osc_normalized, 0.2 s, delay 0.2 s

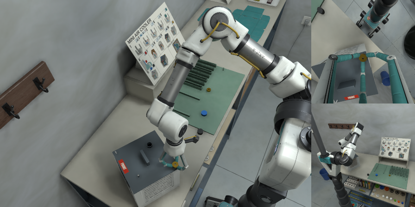R 365 90 224, 0 0 -100, -21 98 0, 22, tips 0 -17 199, 15 9 198, -15 8 199. Base. Camera 146 506 1217, 36 -52 -78, -87 -49 -7

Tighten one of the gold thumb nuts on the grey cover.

[0.000, 0.000, 0.000, 0.002, -0.004, 0.702, 0.67, 0.000, -0.022, 0.002, 0.023, 0.015, 0.002, -0.024, 0.013, 0.002, 0.000, 0.000, 0.000]
